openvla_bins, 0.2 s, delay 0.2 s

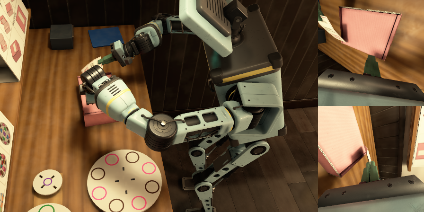R -254 -193 1537, -91 36 19, -37 -52 -77, 0. L -279 -36 1402, -25 30 92, 17 95 -26, 0. Base. Camera 2092, 7 -66 -74

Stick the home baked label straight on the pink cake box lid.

138 145 114 130 131 125 0 128 128 128 128 128 128 0 128 128 128
